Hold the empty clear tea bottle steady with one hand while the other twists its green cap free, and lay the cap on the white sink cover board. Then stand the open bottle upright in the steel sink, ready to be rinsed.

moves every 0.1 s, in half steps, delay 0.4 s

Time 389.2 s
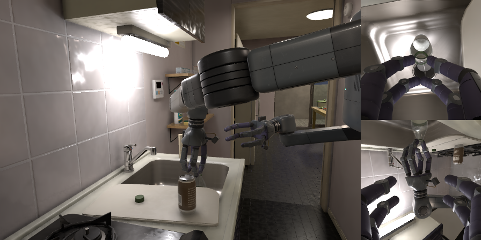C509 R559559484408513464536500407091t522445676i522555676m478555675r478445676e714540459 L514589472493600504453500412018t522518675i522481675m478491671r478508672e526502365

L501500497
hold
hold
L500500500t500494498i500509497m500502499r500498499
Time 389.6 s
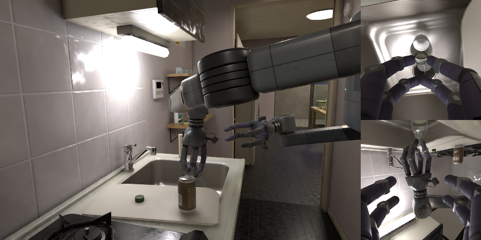C509 R559559485408513464536500407091t522445676i522555676m478555675r478445676e714540459 L514588472493600504453500412018t522518676i522481675m478491671r478508672e526502365

L500498500t500499500i500502500m500501500r500499500
Lt500501500i500499500m500499500r500501500
L500496500t500502500i500498500m500497500r500503500
L500488500t500503499i500497499m500496500r500504500
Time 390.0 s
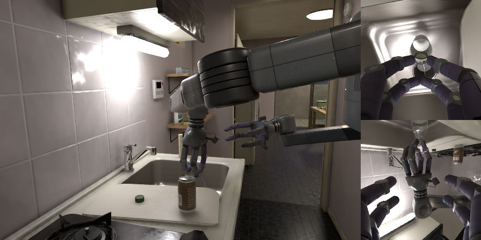C509 R559559485408513464536500407091t522445676i522555676m478555675r478445676e714540459 L514588471493600504453500412018t522518676i522481675m478491671r478508672e526502365

L500476500t500506500i500494500m500491501r500510501
L499456498t500514500i500486500m500481503r500521503
L503436497i500488500m500481503r500520503
L510420489t500508500i500492500m500484503r500516503
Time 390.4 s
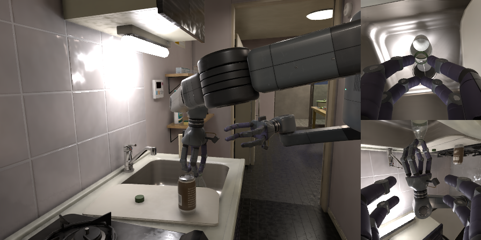C509 R559559485408513464536500407091t522445676i522555676m478555675r478445676e714540459 L514588471493600504453500412022t522521676i522479676m478490672r478509672e526501365

L515416480
L516422473r500504501
L518438472m500498500r500502500
L513458481
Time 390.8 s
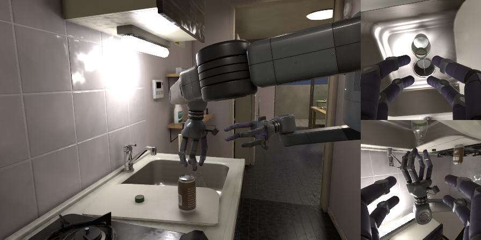C509 R559559485408513464536500407091t522445676i522555676m478555675r478445676e714540459 L515576471493600504453500412047t522534676i522467675m478472674r478528675e524496362

L508476488m500499500r500501500
L505488496
hold
hold
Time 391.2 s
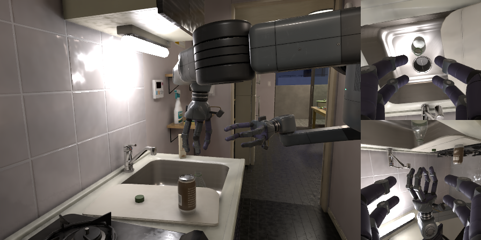C509 R559559484408513464536500407091t522445676i522555676m478555675r478445676e714540459 L519561465492600505453500412049t522534676i522466676m478466676r478534676e522490356

hold
hold
hold
L500502500
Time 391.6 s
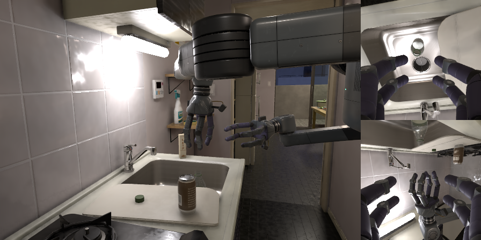C509 R559559485408513464536500407091t522445676i522555676m478555675r478445676e714540459 L519558464493600504453500412049t522535676i522466676m478466676r478534676e522489356

hold
hold
hold
hold
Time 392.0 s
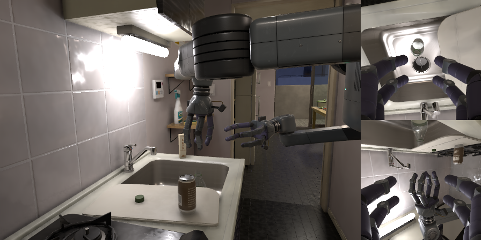C509 R559559485408513464536500407091t522445676i522555676m478555675r478445676e714540459 L519558464493600504453500412049t522535676i522466676m478466676r478534676e522489356

hold
hold
hold
hold
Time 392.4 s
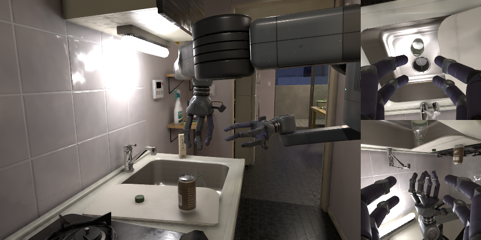C509 R559559485408513464536500407091t522445676i522555676m478555675r478445676e714540459 L519559464493600504453500412049t522535676i522466676m478466676r478534676e522489356

hold
hold
hold
hold
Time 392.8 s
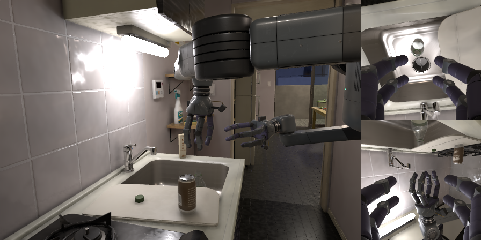C509 R559559485408513464536500407091t522445676i522555676m478555675r478445676e714540459 L519559464493600504453500412049t522535676i522466676m478466676r478534676e522489356

hold
hold
hold
hold
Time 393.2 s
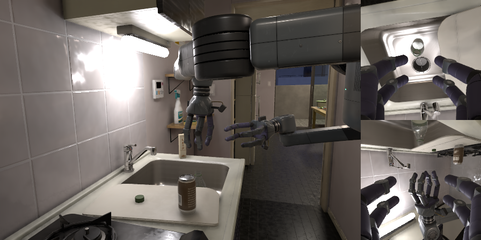C509 R559559485408513464536500407091t522445676i522555676m478555675r478445676e714540459 L519559464493600504453500412049t522535676i522466676m478466676r478534676e522489356

hold
hold
hold
hold
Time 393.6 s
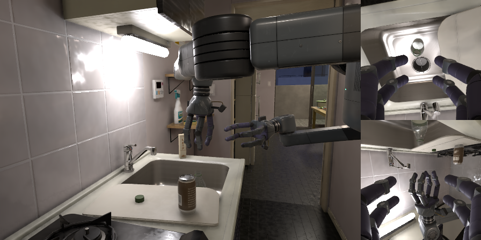C509 R559559485408513464536500407091t522445676i522555676m478555675r478445676e714540459 L519559464493600504453500412049t522535676i522466676m478466676r478534676e522489356

hold
hold
hold
hold
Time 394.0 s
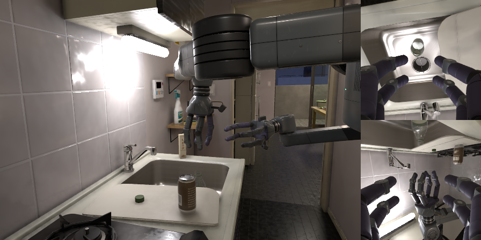C509 R559559485408513464536500407091t522445676i522555676m478555675r478445676e714540459 L519559464493600504453500412049t522535676i522466676m478466676r478534676e522489356

hold
hold
hold
hold
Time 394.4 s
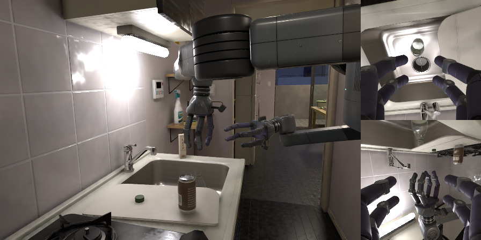C509 R559559485408513464536500407091t522445676i522555676m478555675r478445676e714540459 L519559464493600504453500412049t522535676i522466676m478466676r478534676e522489356

hold
hold
hold
hold
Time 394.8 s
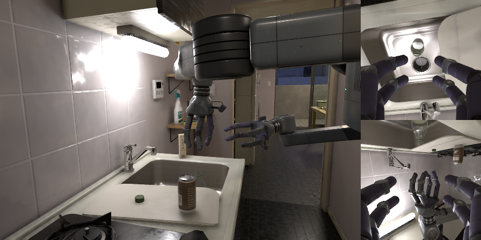C509 R559559485408513464536500407091t522445676i522555676m478555675r478445676e714540459 L519559464493600504453500412049t522534676i522466676m478466676r478534676e522489356

hold
hold
hold
hold
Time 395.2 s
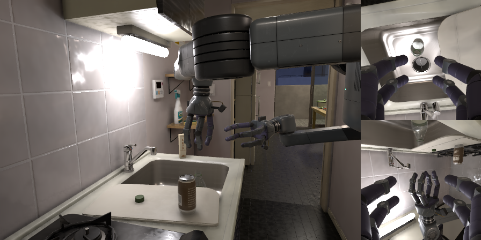C509 R559559485408513464536500407091t522445676i522555676m478555675r478445676e714540459 L519559464493600504453500412049t522535676i522466676m478466676r478534676e522489356

hold
hold
hold
hold
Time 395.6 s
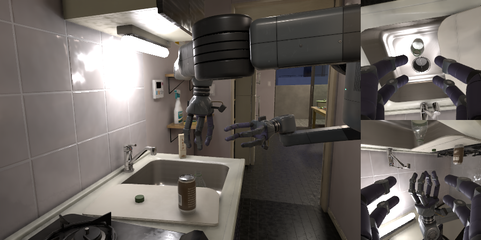C509 R559559485408513464536500407091t522445676i522555676m478555675r478445676e714540459 L519559464493600504453500412049t522535676i522466676m478466676r478534676e522489356

hold
hold
hold
hold
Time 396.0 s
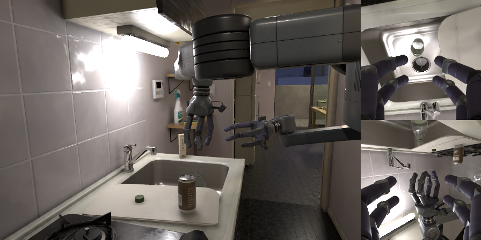C509 R559559485408513464536500407091t522445676i522555676m478555675r478445676e714540459 L519559464493600504453500412049t522535676i522466676m478466676r478534676e522489356

hold
hold
hold
hold
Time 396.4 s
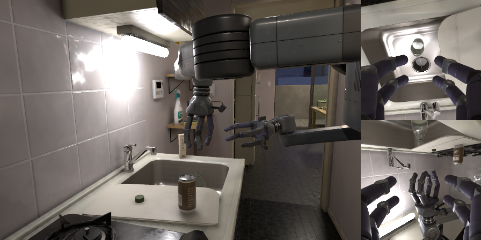C509 R559559485408513464536500407091t522445676i522555676m478555675r478445676e714540459 L519559464493600504453500412049t522535676i522466676m478466676r478534676e522489356

hold
hold
hold
hold
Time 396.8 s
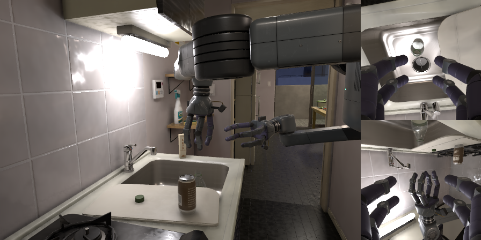C509 R559559485408513464536500407091t522445676i522555676m478555675r478445676e714540459 L519559464493600504453500412049t522535676i522466676m478466676r478534676e522489356

hold
hold
hold
hold
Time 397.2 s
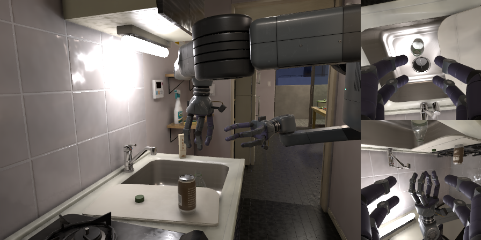C509 R559559485408513464536500407091t522445676i522555676m478555675r478445676e714540459 L519559464493600504453500412049t522535676i522466676m478466676r478534676e522489356

hold
hold
hold
hold
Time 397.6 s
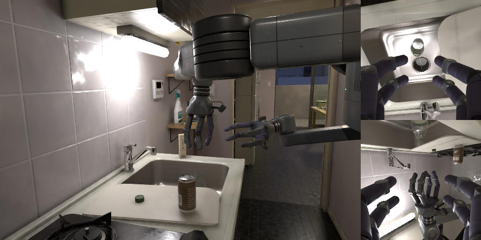C509 R559559485408513464536500407091t522445676i522555676m478555675r478445676e714540459 L519559464493600504453500412049t522535676i522466676m478466676r478534676e522489356

hold
hold
hold
hold
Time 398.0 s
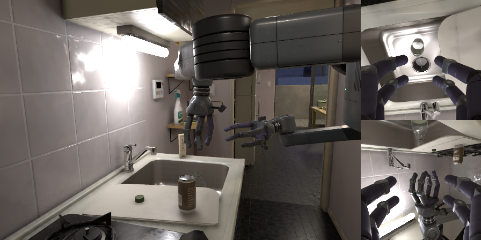C509 R559559485408513464536500407091t522445676i522555676m478555675r478445676e714540459 L519559464493600504453500412049t522535676i522466676m478466676r478534676e522489356

hold
hold
hold
hold
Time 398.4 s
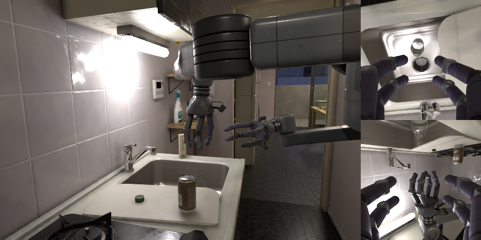C509 R559559485408513464536500407091t522445676i522555676m478555675r478445676e714540459 L519559464493600504453500412049t522535676i522466676m478466676r478534676e522489356

done
